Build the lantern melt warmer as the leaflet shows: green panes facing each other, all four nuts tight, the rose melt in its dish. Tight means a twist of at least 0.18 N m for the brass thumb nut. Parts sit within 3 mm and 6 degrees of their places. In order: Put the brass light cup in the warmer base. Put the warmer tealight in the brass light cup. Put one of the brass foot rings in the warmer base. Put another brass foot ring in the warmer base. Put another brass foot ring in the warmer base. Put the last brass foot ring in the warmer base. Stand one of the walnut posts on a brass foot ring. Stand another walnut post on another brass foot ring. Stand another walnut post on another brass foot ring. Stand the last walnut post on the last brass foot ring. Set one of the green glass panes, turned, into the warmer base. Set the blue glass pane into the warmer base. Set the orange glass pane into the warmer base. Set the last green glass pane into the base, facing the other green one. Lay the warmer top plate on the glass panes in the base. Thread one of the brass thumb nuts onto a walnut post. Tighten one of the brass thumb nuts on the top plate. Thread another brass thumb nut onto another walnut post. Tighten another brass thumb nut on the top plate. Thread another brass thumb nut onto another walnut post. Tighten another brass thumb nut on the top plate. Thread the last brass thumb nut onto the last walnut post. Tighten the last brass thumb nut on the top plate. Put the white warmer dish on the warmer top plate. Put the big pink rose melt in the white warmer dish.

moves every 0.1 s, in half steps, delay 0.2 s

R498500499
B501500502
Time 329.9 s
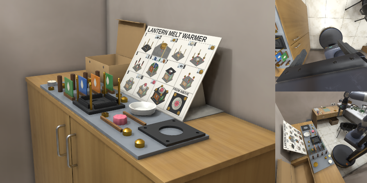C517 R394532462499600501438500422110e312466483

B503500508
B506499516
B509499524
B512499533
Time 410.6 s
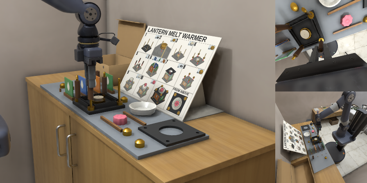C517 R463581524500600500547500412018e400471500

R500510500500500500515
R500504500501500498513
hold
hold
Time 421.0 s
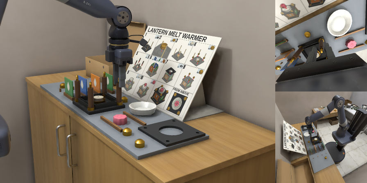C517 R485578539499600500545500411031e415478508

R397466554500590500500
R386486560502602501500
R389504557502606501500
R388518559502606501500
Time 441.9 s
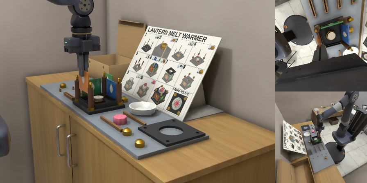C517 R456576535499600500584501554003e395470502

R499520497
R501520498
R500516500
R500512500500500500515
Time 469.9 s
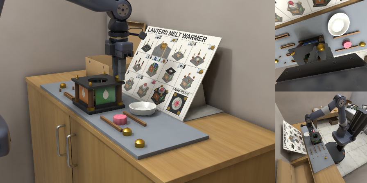C517 R485576538499600500547500412025e416479508

R501500498500614500500
R501500498500616500500
R501498498499616497500
R501498498498614499500
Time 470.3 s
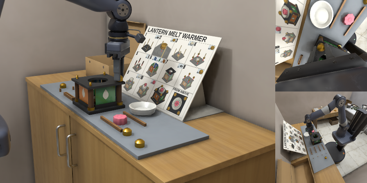C517 R485576538499600500454500411025e416479508

R501498498500616500500
R501498498500616500500
R501498498500616500500
R501498498501616498500
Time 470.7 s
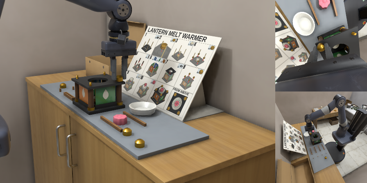C517 R486576538499600500402499478025e416479508

R501498498501612498500
R499498497500590500500
R499498497498566499514
R499498497498536499509
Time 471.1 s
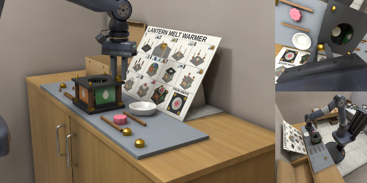C517 R486576538499600501418499557025e416479508

hold
R498500499
R498500499500496500500
R498500499500476500500
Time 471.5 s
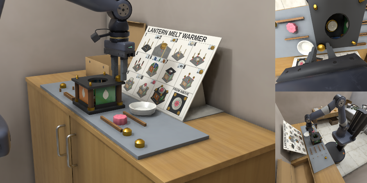C517 R486576538499600500433499574034e416479508

R499500497500450500500
R499500497500420500500
R498500499502398501500
R498498499502386501500
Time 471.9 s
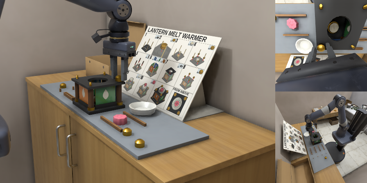C517 R486576538499600500416499554034e416479508

R499498497500384500500
R501498498500384500500
R500500500500386500500
R498500499500386500500
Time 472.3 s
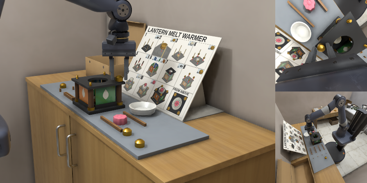C517 R486576538499600500404499473034e416479508

R498500499500386500500
R499498497500386500500
R499498497500386500500
R498498499500384500500
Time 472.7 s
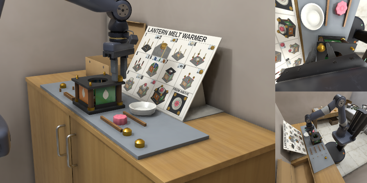C517 R486576538499600500457500410034e416479508

R498498499500384500500
R500500500500384500500
R501500498500384500500
R499498497500384500500
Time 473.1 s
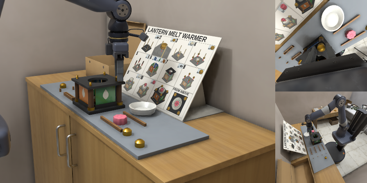C517 R486576538499600500541501409034e416479508

R499498497500384500500
R498500499498384499500
R498500499498384499500
R498498499500384500500
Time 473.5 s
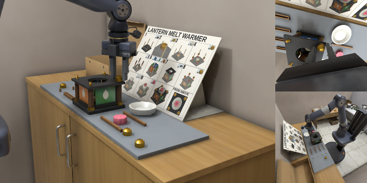C517 R486576538499600501596501472034e416479508

R499498497500384500500
R501498498500384500500
R498498499500386500500
R498500499500384500500
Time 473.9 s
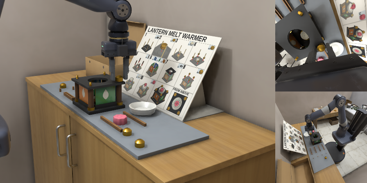C517 R486576538499600500589500546034e416479508

R498500499500388500500
R501500498500410500500
R499498497500434500480
R498498499500464500500
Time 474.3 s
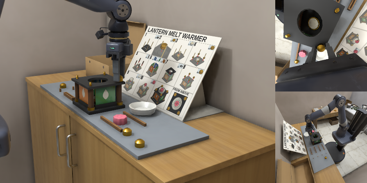C517 R486576538499600500524500597034e416479508

hold
hold
hold
hold
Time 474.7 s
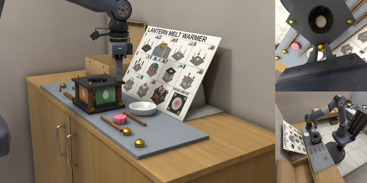C517 R486576538499600500492500600026e416479508

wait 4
R498500499500524500500
R498500499500552500500
R498500499500580500500
R498500499500604500500
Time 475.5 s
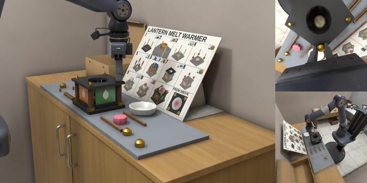C517 R486576538499600500505500600025e416479508

R498500499500614500500
R497500501500616500500
R499500502500614500500
R499500502500614500500
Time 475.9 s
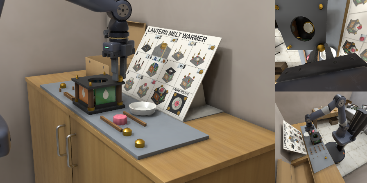C517 R486576538499600500580501560025e416479508

R499500502500616500500
R500500500500616500500
R500500500500616500500
R500500500500616500500
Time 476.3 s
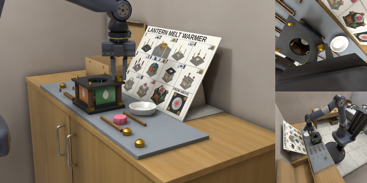C517 R486576538499600500599501489025e416479508

R500500500501616498500
R500500500501616498500
R500500500500616500500
R500500500500614500500
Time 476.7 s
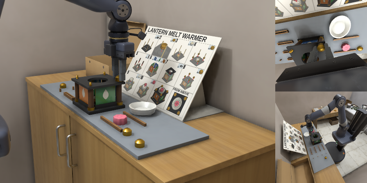C517 R486576538499600500556501417025e416479508

R500500500500616500500
R500500500500616500500
R500500500498616499500
R500500500498616499500
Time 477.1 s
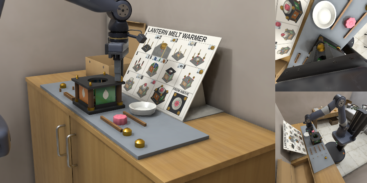C517 R486576538499600500464500407025e416479508

R500500500500616500500
R500500500500616500500
R500500500500614500500
R500500500501614498500
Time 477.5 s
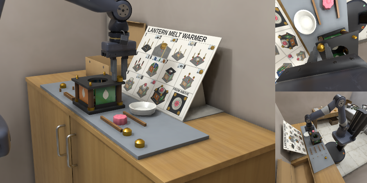C517 R486576538499600500405499468025e416479508

R500500500501616498500
R498500499500612500500
R498500499500592500500
R498500499500564500514
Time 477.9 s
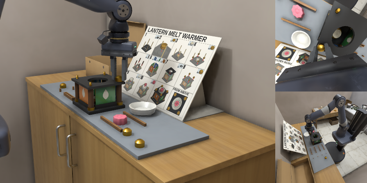C517 R486576538499600500414499550025e416479508

R498500499500534500509
R500500500498512499500
hold
R498498499500496500500
